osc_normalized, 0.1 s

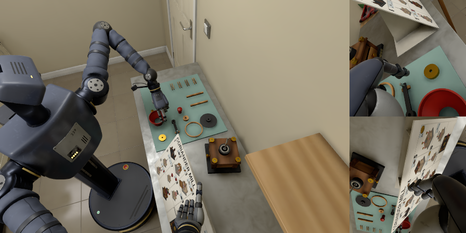R 623 8 374, -24 94 -24, 1 -25 -97, 96, tips 15 -12 123, 21 106 124, 4 106 125, -13 107 122, -28 104 102. L 255 398 128, 2 0 -100, -74 68 -1, 96, tips 15 12 123, 24 -101 126, 6 -106 125, -10 -40 66, -21 -39 60. Base. Camera 660 -136 1019, -29 50 -82, 91 41 -7

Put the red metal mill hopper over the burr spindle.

[0.000, 0.000, 0.000, 0.000, 0.000, 0.000, -1.00, 0.000, 0.000, 0.000, 0.000, 0.000, 0.000, 0.000, 0.000, 0.000, 0.000, 0.000, 0.000, 0.000, 0.000, 0.000, -0.058, 0.011, -0.056, 0.001, -0.002, -0.041, -1.00, 0.000, 0.000, 0.000, 0.000, 0.000, 0.000, 0.000, 0.000, 0.000, 0.000, 0.000, 0.000, 0.000, 0.000, 0.000, 0.000, 0.000, 0.000]
